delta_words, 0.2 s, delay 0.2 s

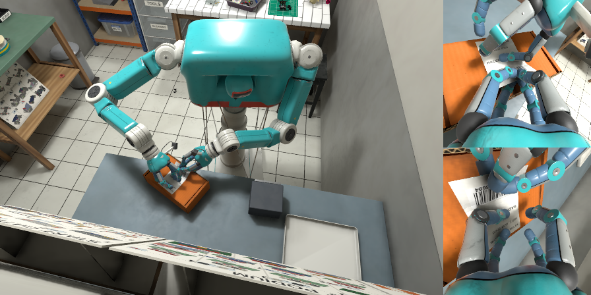R -200 876 417, 48 74 -47, -13 -47 -87, 38, tips 0 -24 122, 26 0 123, 0 27 123, -26 0 123. L -165 877 478, -84 48 -26, -54 -77 33, 1, tips 0 7 124, 7 0 123, 0 -8 124, -7 0 124. Base. Camera 1747, -1 84 55, 100 2 0

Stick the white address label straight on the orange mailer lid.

R down 4 tipaway 0 open 4t500496501i500500500m500500500r499500500 L up 1 tipaway 0 close 1t500494497i493500496m500506497r507500496
